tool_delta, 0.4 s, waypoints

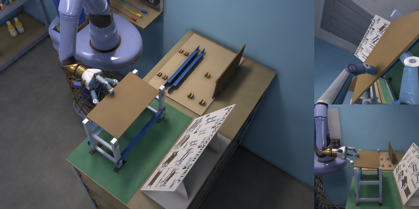R -156 991 709, 82 7 -57, -5 100 4, 90, tips 0 18 126, 61 36 146, -61 37 148. Base. Camera 1259, 1 83 55, 100 -1 0

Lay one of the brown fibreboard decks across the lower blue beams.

R497629514496499496485t500507491i497491501m503491501 B500500500
